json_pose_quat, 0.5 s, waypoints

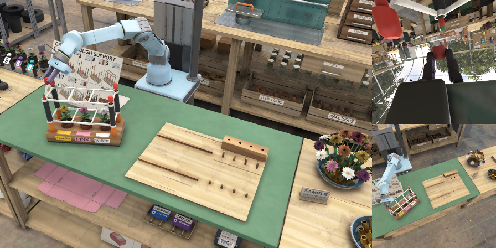R 793 -151 302, 81 -19 -55, 24 97 1, 20. Base. Camera 1691 838 1064, -73 -28 -63, -40 91 5
{"arm": {"position": [0.793, -0.151, 0.302], "rotation": [0.469, 0.107, 0.875, -0.051], "gripper": 0.020}, "base": [0.000, 0.000, 0.000]}

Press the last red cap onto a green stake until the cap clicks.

{"arm": {"position": [0.828, -0.146, 0.281], "rotation": [0.473, 0.101, 0.874, -0.053], "gripper": 0.000}}
